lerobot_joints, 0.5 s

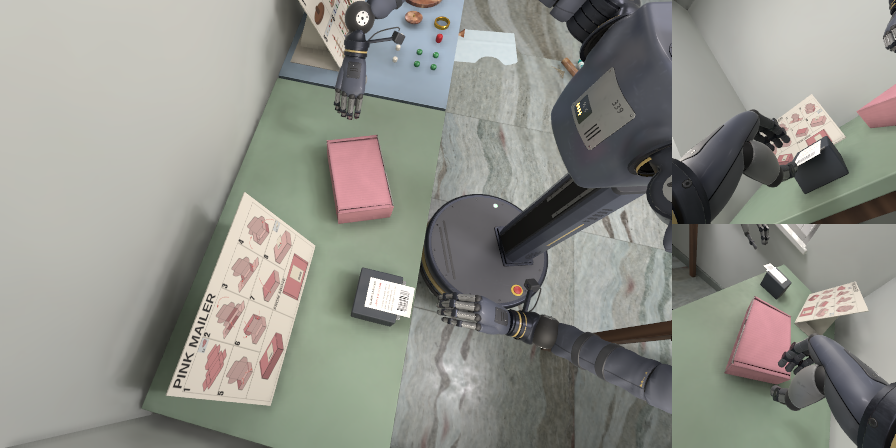R joints 103 42 -126 75 -31 49 104, 597 -216 168, 1 3 -100, 20 98 3, 31, tips 15 24 125, 21 70 125, 4 70 125, -12 71 122, -28 72 109. L joints 42 84 -107 116 -93 -65 154, 422 332 121, 81 -24 -54, -52 15 -84, 31, tips 15 -24 124, 21 -70 125, 4 -70 125, -12 -70 122, -28 -73 109. Torso joints 691. Base. Camera 696 470 973, -3 -38 -92, -100 6 1
{"right_j1.pos": 102.6, "right_j2.pos": 42.3, "right_j3.pos": -125.8, "right_j4.pos": 74.5, "right_j5.pos": -31.0, "right_j6.pos": 48.9, "right_j7.pos": 104.4, "right_grip.pos": 32, "right_thumb_x.pos": 14.8, "right_thumb_y.pos": 24.0, "right_thumb_z.pos": 124.5, "right_index_x.pos": 20.7, "right_index_y.pos": 69.7, "right_index_z.pos": 125.2, "right_middle_x.pos": 4.0, "right_middle_y.pos": 69.9, "right_middle_z.pos": 125.4, "right_ring_x.pos": -12.3, "right_ring_y.pos": 70.8, "right_ring_z.pos": 121.8, "right_little_x.pos": -28.0, "right_little_y.pos": 72.2, "right_little_z.pos": 109.0, "left_j1.pos": 41.8, "left_j2.pos": 84.3, "left_j3.pos": -106.5, "left_j4.pos": 115.6, "left_j5.pos": -92.8, "left_j6.pos": -65.1, "left_j7.pos": 154.3, "left_grip.pos": 33, "left_thumb_x.pos": 14.8, "left_thumb_y.pos": -23.8, "left_thumb_z.pos": 124.2, "left_index_x.pos": 21.1, "left_index_y.pos": -69.8, "left_index_z.pos": 125.4, "left_middle_x.pos": 4.1, "left_middle_y.pos": -70.1, "left_middle_z.pos": 125.2, "left_ring_x.pos": -12.5, "left_ring_y.pos": -70.0, "left_ring_z.pos": 122.0, "left_little_x.pos": -27.7, "left_little_y.pos": -72.7, "left_little_z.pos": 109.3, "t1.pos": 690.8, "forward.pos": 0.0, "left.pos": 0.0, "turn_left.pos": 0.0}

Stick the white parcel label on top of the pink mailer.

{"right_j1.pos": 102.7, "right_j2.pos": 42.3, "right_j3.pos": -125.8, "right_j4.pos": 74.5, "right_j5.pos": -31.0, "right_j6.pos": 49.1, "right_j7.pos": 104.5, "right_grip.pos": 33, "right_thumb_x.pos": 14.5, "right_thumb_y.pos": 23.3, "right_thumb_z.pos": 124.7, "right_index_x.pos": 20.7, "right_index_y.pos": 69.9, "right_index_z.pos": 125.2, "right_middle_x.pos": 4.0, "right_middle_y.pos": 70.1, "right_middle_z.pos": 125.5, "right_ring_x.pos": -12.4, "right_ring_y.pos": 70.7, "right_ring_z.pos": 121.8, "right_little_x.pos": -27.9, "right_little_y.pos": 72.0, "right_little_z.pos": 109.0, "left_j1.pos": 45.2, "left_j2.pos": 77.8, "left_j3.pos": -109.8, "left_j4.pos": 109.0, "left_j5.pos": -91.4, "left_j6.pos": -66.1, "left_j7.pos": 154.9, "left_grip.pos": 33, "left_thumb_x.pos": 15.1, "left_thumb_y.pos": -24.0, "left_thumb_z.pos": 124.3, "left_index_x.pos": 21.1, "left_index_y.pos": -69.8, "left_index_z.pos": 125.4, "left_middle_x.pos": 4.1, "left_middle_y.pos": -70.0, "left_middle_z.pos": 125.7, "left_ring_x.pos": -12.5, "left_ring_y.pos": -70.9, "left_ring_z.pos": 122.0, "left_little_x.pos": -27.7, "left_little_y.pos": -72.0, "left_little_z.pos": 109.3, "t1.pos": 689.4, "forward.pos": 0.0, "left.pos": 0.0, "turn_left.pos": 0.0}
